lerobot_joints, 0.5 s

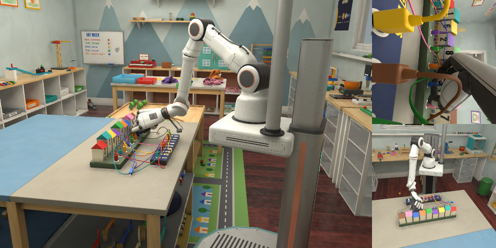R joints 18 52 115 -31 -65 -28, 702 -54 801, 74 -21 -63, 38 92 13, 0, tips 22 53 154, 27 80 156, 9 64 89, -14 61 80, -31 59 73. Torso joints 576. Base. Camera -274 1303 1338, 43 -86 -28, -89 -45 2
{"j1.pos": 17.8, "j2.pos": 51.9, "j3.pos": 114.5, "j4.pos": -30.9, "j5.pos": -64.8, "j6.pos": -28.1, "grip.pos": 0, "thumb_x.pos": 22.4, "thumb_y.pos": 53.0, "thumb_z.pos": 153.6, "index_x.pos": 26.6, "index_y.pos": 79.8, "index_z.pos": 156.2, "middle_x.pos": 8.8, "middle_y.pos": 64.0, "middle_z.pos": 88.9, "ring_x.pos": -14.2, "ring_y.pos": 60.6, "ring_z.pos": 80.0, "little_x.pos": -31.0, "little_y.pos": 59.3, "little_z.pos": 72.7, "t1.pos": 575.7, "forward.pos": 0.0, "left.pos": 0.0, "turn_left.pos": 0.0}

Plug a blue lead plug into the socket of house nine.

{"j1.pos": 17.8, "j2.pos": 51.3, "j3.pos": 115.0, "j4.pos": -31.0, "j5.pos": -64.6, "j6.pos": -28.2, "grip.pos": 0, "thumb_x.pos": 28.7, "thumb_y.pos": 80.7, "thumb_z.pos": 137.5, "index_x.pos": 32.7, "index_y.pos": 51.8, "index_z.pos": 137.3, "middle_x.pos": 8.9, "middle_y.pos": 64.0, "middle_z.pos": 88.8, "ring_x.pos": -14.8, "ring_y.pos": 60.4, "ring_z.pos": 80.3, "little_x.pos": -30.2, "little_y.pos": 58.8, "little_z.pos": 73.2, "t1.pos": 576.0, "forward.pos": -0.1, "left.pos": -0.1, "turn_left.pos": 0.0}
